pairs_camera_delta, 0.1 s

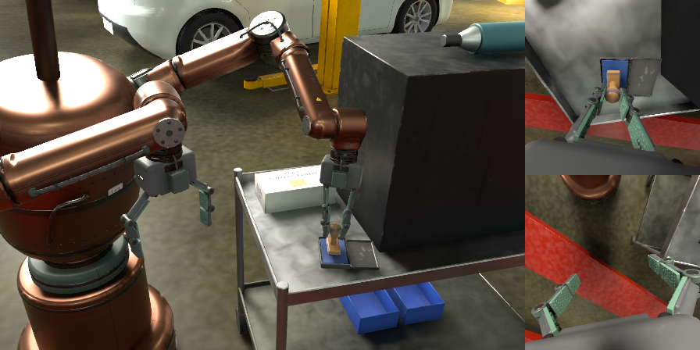R -171 121 903, -1 87 49, 76 -32 56, 138. L 180 134 1169, -6 94 34, 96 15 -25, 28. Camera 775, 0 -87 -49

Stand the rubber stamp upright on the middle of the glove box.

R: position x=+0 y=-1 z=+0 rotation rx=+0.0 ry=+0.0 rz=-0.1 | L: position x=+0 y=-41 z=-21 rotation rx=+0.0 ry=+0.1 rz=+0.0 grip=-28
